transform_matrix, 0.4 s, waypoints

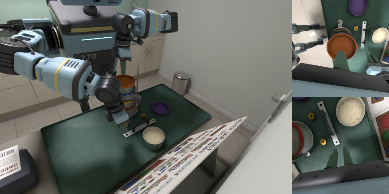R 588 -101 98, 3 24 -97, 99 -15 0, 18. L 405 7 246, 0 0 -100, 95 -30 0, 0. Base. Camera 953 -313 572, -60 53 -59, 61 79 9
right matrix: 0.143 0.989 0.034 0.588 0.960 -0.147 0.237 -0.101 0.240 -0.001 -0.971 0.098; gripper: 0.018
left matrix: 0.301 0.954 0.005 0.405 0.954 -0.301 0.000 0.007 0.001 0.005 -1.000 0.246; gripper: 0.000
base: 0.000 0.000 0.000

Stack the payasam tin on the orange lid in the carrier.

right matrix: 0.143 0.989 0.035 0.611 0.960 -0.148 0.237 -0.012 0.240 0.000 -0.971 0.091
left matrix: 0.303 0.953 0.005 0.415 0.953 -0.303 0.000 0.033 0.001 0.004 -1.000 0.325
